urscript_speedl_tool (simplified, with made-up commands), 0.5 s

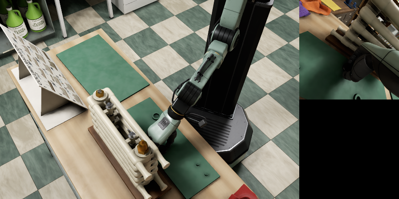R 49 1098 607, 0 100 0, -82 0 -57, 21, tips 20 28 149, 20 84 151, 8 53 89, -14 48 80. Base. Camera 1126, 0 79 61, 100 0 0

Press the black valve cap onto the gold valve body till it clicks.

speedl(in_tool([0.000, 0.000, 0.000, 0.00, 0.00, 0.00]), a=5)
rq_move(249)
set_thumb([0.002, 0.031, -0.007])
set_index([0.005, -0.033, -0.009])
set_middle([0.000, 0.000, -0.008])
set_ring([0.000, 0.000, -0.008])
set_base([0.000, 0.000, 0.000])
